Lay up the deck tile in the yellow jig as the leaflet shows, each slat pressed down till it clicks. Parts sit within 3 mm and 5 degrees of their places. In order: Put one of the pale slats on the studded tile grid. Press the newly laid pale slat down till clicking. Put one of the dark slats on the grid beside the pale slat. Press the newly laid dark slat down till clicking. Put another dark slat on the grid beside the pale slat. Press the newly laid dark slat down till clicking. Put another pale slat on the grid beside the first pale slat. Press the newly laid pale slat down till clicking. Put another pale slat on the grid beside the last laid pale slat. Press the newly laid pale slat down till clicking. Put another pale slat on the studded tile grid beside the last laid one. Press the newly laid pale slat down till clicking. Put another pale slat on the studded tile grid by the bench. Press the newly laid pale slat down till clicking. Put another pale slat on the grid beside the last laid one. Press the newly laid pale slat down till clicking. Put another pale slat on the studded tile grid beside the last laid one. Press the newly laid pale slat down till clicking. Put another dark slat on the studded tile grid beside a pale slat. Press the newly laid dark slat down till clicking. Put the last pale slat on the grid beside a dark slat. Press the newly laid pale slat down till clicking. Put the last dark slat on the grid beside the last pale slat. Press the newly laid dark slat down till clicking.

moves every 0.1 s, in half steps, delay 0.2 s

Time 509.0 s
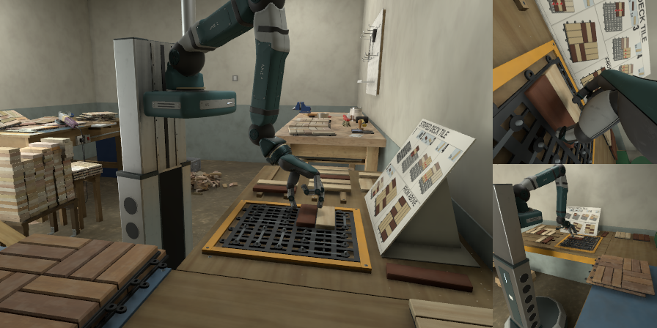C512 R537574478500591459597490478028t515517625i515576626m506544574e509439502

R506498499507500511500t500504499i500492499
R503500499505500508500t500503500
Rt500502500
R500500500500500500500
Rt500501500i500498500
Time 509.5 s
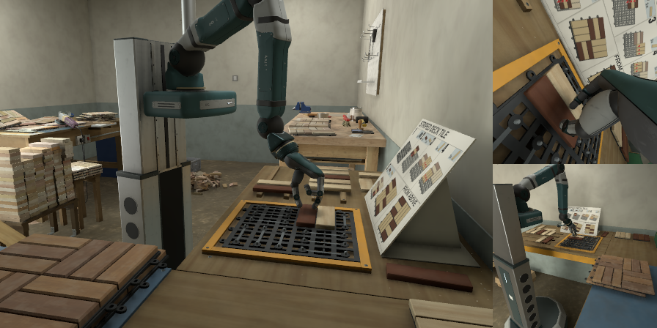C512 R537574478492593465598500478012t516527624i516564625m506544574e508435503

Rt499502500i499500500
R500502500t500504499i500496499
R500504500t499500500i500501500
R500506500t500501500
R500506500t500499501
R500506500
R500506500
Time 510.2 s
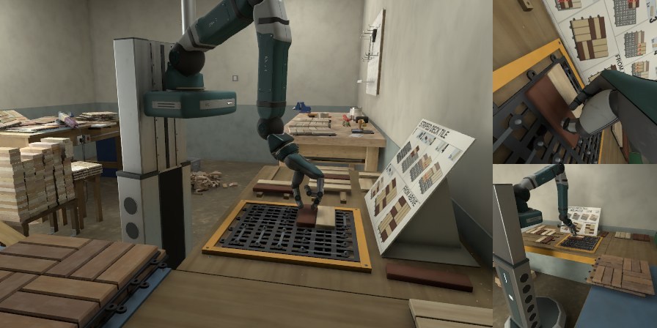C512 R537575478492593465598500478009t515529624i516564625m506544574e508436503

R502506501
R502506501
R500510500
R500514500
R500518500
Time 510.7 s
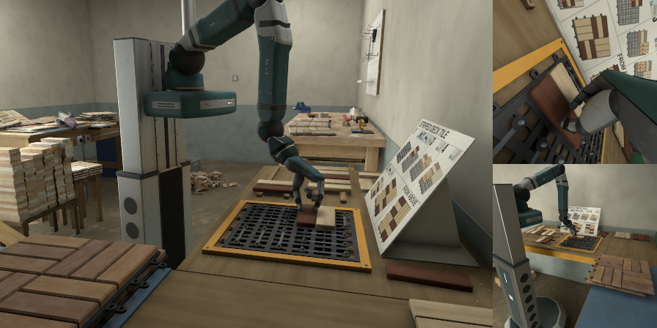C512 R537576478492593465598500478010t515529625i516564625m506544574e509438502

R500522500t501500500
hold
Rt502496500i500505501
R501510498t502495500
R500500500t502494500i499506501
